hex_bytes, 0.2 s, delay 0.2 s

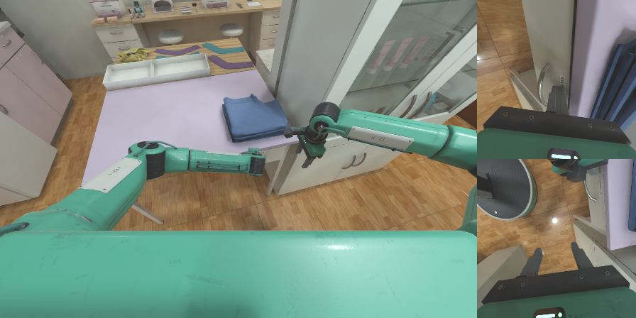R 250 554 373, -1 100 -1, -17 0 99, 60. L 69 714 484, 1 75 66, 2 -66 75, 0. Base. Head 0 56. Camera 1489, 0 83 55, 100 0 0

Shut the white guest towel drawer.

800800800800800800741814829823800800800FFF800800800800800
